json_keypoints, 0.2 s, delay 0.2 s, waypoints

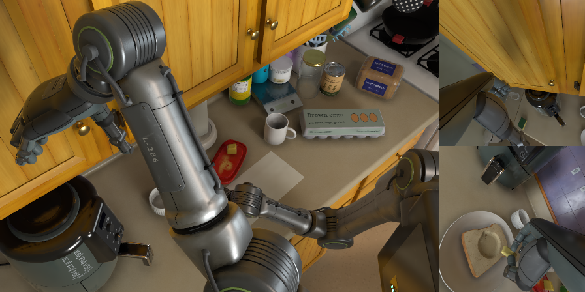R 531 -373 979, -14 -29 -95, 97 -21 -8, 2, tips 21 40 128, 22 68 130, 8 51 87, -12 48 78, -25 47 70. L 710 -122 1640, -2 -1 -100, -100 0 3, 114, tips 18 13 147, 25 -124 148, 5 -125 149, -15 -125 145, -33 -123 122. Camera 459 249 2151, 6 -60 -80, -99 -10 0
{"right": {"points": [547.2, -337.9, 1092.9, 520.1, -370.3, 980.0, 541.2, -374.8, 978.3], "thumb": [20.7, 40.3, 127.5], "index": [21.7, 68.2, 130.0], "middle": [7.8, 51.4, 86.8], "ring": [-11.6, 47.7, 77.7], "little": [-25.4, 46.7, 69.9]}, "left": {"points": [712.9, -121.2, 1760.0, 642.8, -122.4, 1641.7, 777.0, -122.2, 1638.3], "thumb": [17.9, 12.6, 147.0], "index": [25.1, -124.1, 148.4], "middle": [4.8, -124.5, 149.1], "ring": [-14.9, -125.1, 144.7], "little": [-33.4, -123.0, 122.4]}}

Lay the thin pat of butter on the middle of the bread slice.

{"right": {"points": [558.1, -304.4, 1078.1, 532.0, -337.0, 965.2, 552.5, -340.7, 963.4], "thumb": [21.3, 40.8, 127.2], "index": [21.7, 67.2, 129.6], "middle": [7.7, 51.7, 86.5], "ring": [-11.6, 47.7, 77.9], "little": [-25.1, 46.7, 69.9]}, "left": {"points": [712.3, -121.6, 1760.6, 642.2, -122.8, 1642.3, 776.4, -122.7, 1639.0]}}
